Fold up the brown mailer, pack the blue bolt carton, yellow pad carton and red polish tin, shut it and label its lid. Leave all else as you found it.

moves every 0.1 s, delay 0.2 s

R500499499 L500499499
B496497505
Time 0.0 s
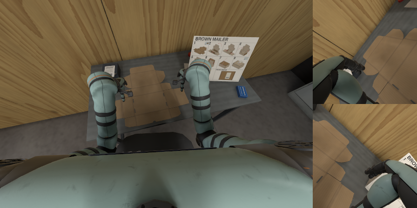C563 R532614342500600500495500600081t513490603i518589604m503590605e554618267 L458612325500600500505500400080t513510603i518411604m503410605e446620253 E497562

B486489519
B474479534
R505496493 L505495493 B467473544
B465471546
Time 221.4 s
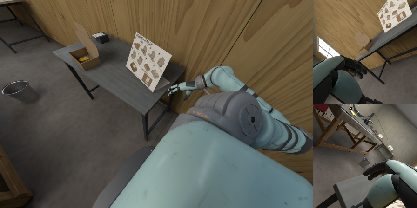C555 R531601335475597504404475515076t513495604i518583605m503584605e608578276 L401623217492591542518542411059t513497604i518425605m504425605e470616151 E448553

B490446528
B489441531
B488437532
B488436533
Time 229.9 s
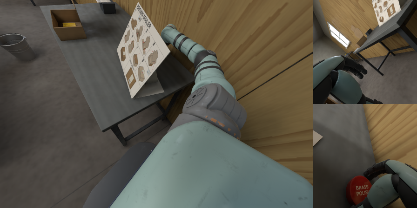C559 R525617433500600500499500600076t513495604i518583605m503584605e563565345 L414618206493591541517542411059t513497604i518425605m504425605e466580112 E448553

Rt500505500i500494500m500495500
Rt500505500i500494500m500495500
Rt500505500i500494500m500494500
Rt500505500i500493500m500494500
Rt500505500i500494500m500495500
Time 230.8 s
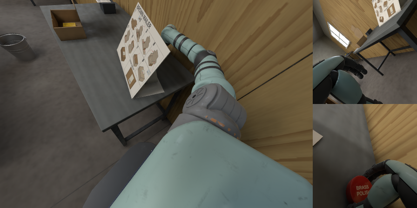C559 R525617433500600500499500600054t513506604i518570605m503574605e563565345 L414618206493591541517542411059t513497604i518425605m504425605e466580112 E448553

Rm500495500
Rm500495500
Rm500495500
Rt500508500i500495500m500499500
Rt500517499i500490499m500497499
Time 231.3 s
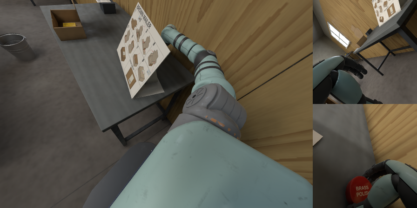C559 R525617433500600500499500600052t513504604i518569605m503568605e563565345 L414618206493591541517542411059t513497604i518425605m504425605e466580112 E448553

Rt501524497i499487498m500495499
Rt501522498
Rt501522497i499485498m501491499
hold
hold
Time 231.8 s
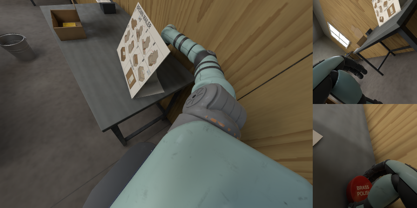C559 R525617433500600500499500600048t513507604i518568605m503569605e563565345 L414618206493591541517542411059t513497604i518425605m504425605e466580112 E448553

hold
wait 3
R500484498
R500469498
R501461496500499500500
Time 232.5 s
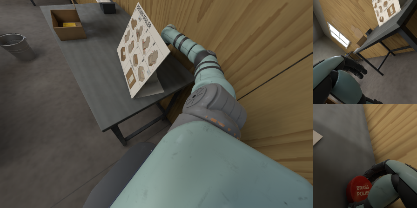C559 R525615433500600500499500600048t513507604i518568605m503568605e563564345 L414618206493591541517542411059t513497604i518425605m504425605e466580112 E448553

R502459492500498500500
R506471477501492501500
R509486461502486502500
R509494454502483503500e544466476
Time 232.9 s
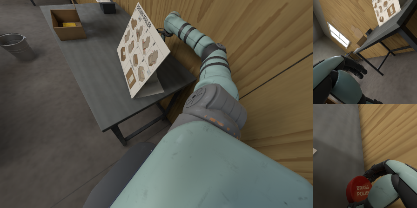C559 R527601428500600501493499600048t513507604i518568605m503568605e572554343 L414618206493591541517542411059t513497604i518425605m504425605e466580112 E448553

R507497453501483503500e538485474 Le499500501
R507498452501483503500e538506471 Le499501500
R509499451501483503500e539520467
R511497451502482502500
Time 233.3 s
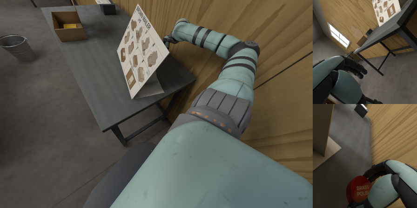C559 R529600408495600504468495595048t513507604i518568605m503568605e590547332 L413618207493591541517542411059t513497604i518425605m504425605e465581113 E448553

R512496450502482502500
R512496449502482503500
R511497449502482503500
R510497450502482503500
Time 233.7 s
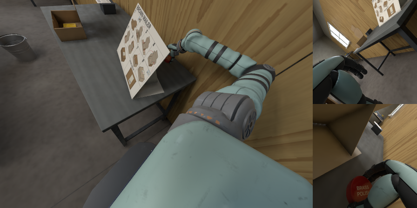C559 R533599387490599507444489582048t513507604i518568605m503568605e604557314 L413618207493591541517542411059t513497604i518425605m504425605e465580113 E448553

R510497450502482503500
R510498450502482502500
R510498450502482502500
R510498450501481503500e509511456
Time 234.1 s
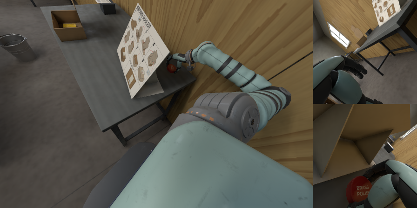C559 R537598365485599508425484564048t513507604i518568605m503568605e612562295 L413618207492591541517542411059t513497604i518425605m504425605e465581113 E448553

R510497450501481503500
R510497450502482503500
R510498451502482503500e498514454
R510498451502481503500e493517456
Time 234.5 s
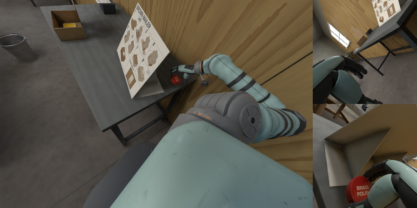C559 R541598343480598507411479540048t513507604i518568605m503568605e615565275 L413618207492591541517542411059t513497604i518425605m504425605e465580113 E448553

R509498451502481503500e489518457
R507498466501487502500e491512470
R503498487e496505490
R501499498
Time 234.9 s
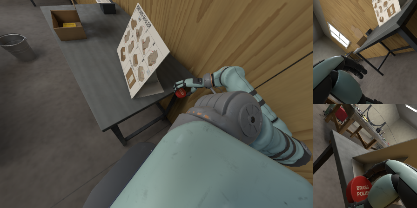C559 R545597324475597505405474517048t513507604i518568605m503568605e611573257 L413618207492591541517542411059t513497604i518425605m504425605e465580113 E448553

hold
hold
hold
Rt502522497m500492498
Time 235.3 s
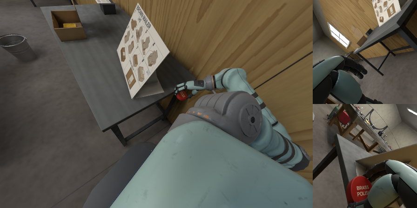C559 R545597323475597504405474516048t513507604i518568605m503568605e611573257 L413618207492591541517542411059t513497604i518425605m504425605e465580113 E448553

R500500500
hold
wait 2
R500495500e503493502 L500496500e496493497
R500489500e507481503 L500489500500500501500e493483494
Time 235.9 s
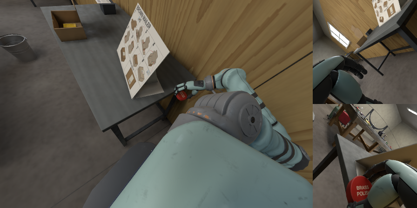C559 R545598323475597504405474516048t514507604i518568605m503568605e611573257 L413618207492591541517542411059t513497604i518425605m504425605e465580113 E448553

R500483500e510473503 L500482500e493477494
R501477500e511469504 L501476500e492472494
R501473499500500501500e511467505 L500473500501500500500e491469493
R500471500e511467505 L500472500e491469493
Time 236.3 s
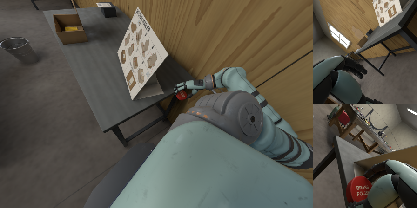C558 R542597325474597504405474516048t514507605i518568605m503568605e613568261 L411618209492591541517542411059t513497604i518425605m504425605e460576112 E448553

R500475500e509472505 L500475500e493473495
R499479500e507478504 L499479500e495477497
R499479501e507477504 L499479500e494477497
R500481501e506479504 L500481500e495479497
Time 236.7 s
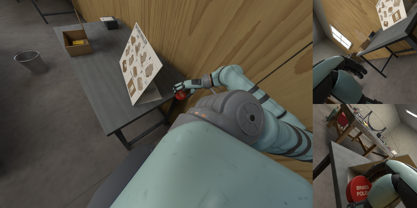C557 R538597329474596504405473515048t514507605i518568605m503568605e612566267 L407618212491590542517543411059t513497604i518425605m504425605e452575114 E448553

R500484500e504483503 L500485501e495482498
R500483500e505482503 L499484501e495481498
R499483501500500499500e505480504 L499483500499500500500e495479498
R499483501t500522497e505479505 L500483500e494477498
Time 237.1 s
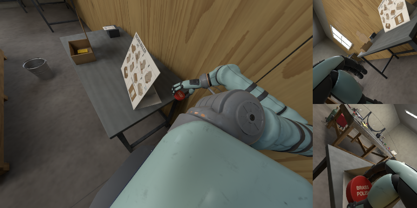C556 R534598332474596504405473515048t514507605i518568605m503568605e611566271 L403619214491590542517543411059t513497604i518425605m504425605e447575115 E448553

R499485501e504480504 L500486500e494478499
R500492500e503486502 L499493500500500499500e495485500
Le496493500
hold
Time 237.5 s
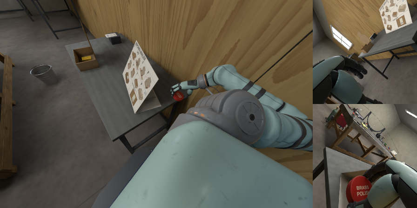C555 R531601334474597504405474515048t513507604i518568605m503568605e610567275 L401622216491591541518542411059t513497604i518425605m504425605e442575117 E448553

R498498501
hold
hold
E509500
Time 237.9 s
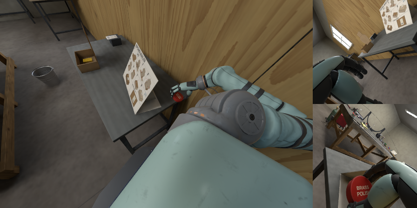C555 R531601334475597504405474515048t513507604i518568605m503568605e610567275 L401622216492591541518542411059t513497604i518425605m504425605e441575117 E448553

E533500
E566500
E599500
E621500
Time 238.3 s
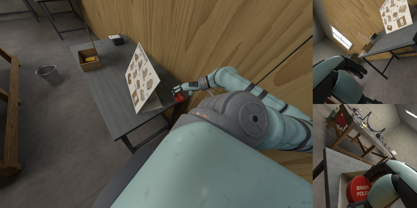C555 R539601331475597506406474522048t513507604i518568605m503568605e613567267 L400622224495591542511542410059t513497604i518425605m504425605e433575121 E453553

E630500
E624500
E602500
E569500
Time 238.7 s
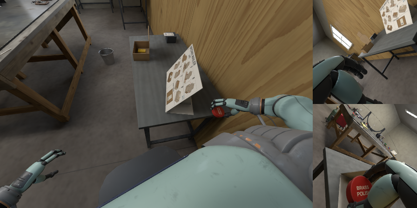C556 R583601298481597518429474566048t513507604i518568605m503568605e615567206 L409622274517591539465542416059t513497604i518425605m504425605e387574168 E482553

hold
hold
hold
hold
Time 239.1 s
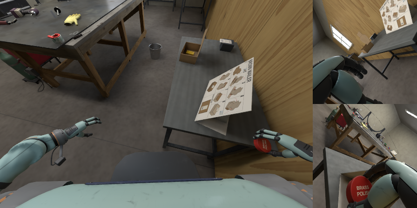C556 R599601271487597522452474584048t513507604i518568605m503568605e602567172 L425621298527591532442542430059t513497604i518425605m504425605e373574204 E500553

hold
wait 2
B500503498
B502510494
B504519488
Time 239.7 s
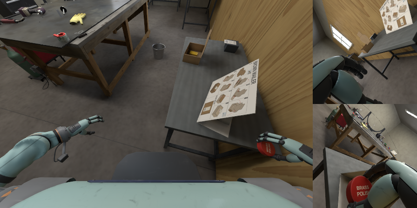C556 R599601270487597522452474584048t513507604i518568605m503568605e601567171 L426621299528591532441542431059t513497604i518425605m504425605e372574205 E500553

B505529481
B507537475
B508545471
L498500501 B510552466
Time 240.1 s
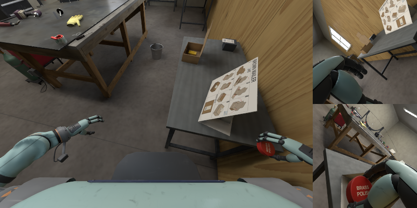C556 R598601270487597522452474584048t513507604i518568605m503568605e597566171 L425621299527591532441542431059t513497604i518425605m504425605e368575207 E500553

Rt499522497 B511558462
B512562460
B513564458
B513565457
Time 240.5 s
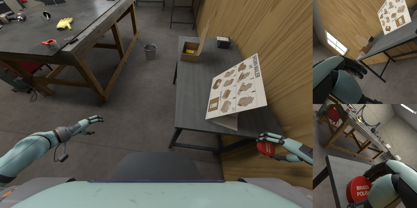C556 R599601270487597523452474584048t512507604i518568605m503568605e597567171 L425621299527591532441542431059t513497604i518425605m504425605e368574208 E500553

B513565458
B513564459
B512561460
Rt502522497m501491498 B511556463
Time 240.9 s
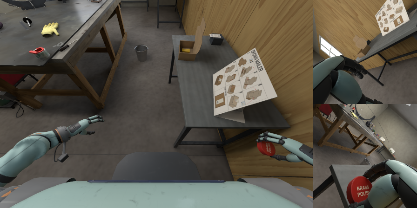C556 R599600270487597523452474584048t511507604i518568605m503568605e598567171 L426621299528591532441542431059t513497604i518425605m504425605e369574208 E500553

B510550467
B508543472
B506535478
B505526484
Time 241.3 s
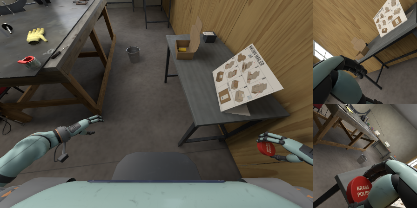C556 R600600270488597523452474584048t512507604i518568605m503568605e601567171 L426622299528591532442542431059t513497604i518425605m504425605e372574206 E500553

B503516489
B502507495
B503503497
B508505493
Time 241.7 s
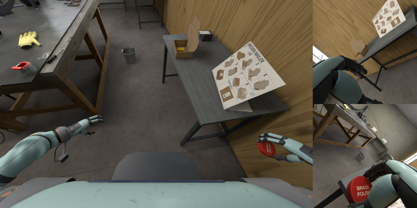C557 R600600270488597522452474584048t512507604i518568605m503568605e604567171 L427622299528591532442542431059t513497604i518425605m504425605e374574205 E500553

R500499501t503522497 B515508487
R496498504499500500500 B522512481
B528516475
B535520470
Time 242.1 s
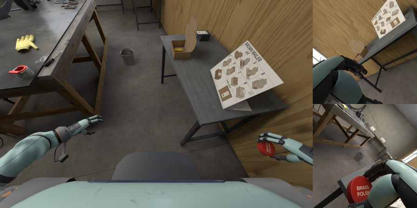C556 R599601270487596523453474584048t513507604i518568605m503568605e600567174 L425621300527591532441542431059t513497604i518425605m504425605e370575210 E500553

B540522466
B545524461
B549527457
B553529454
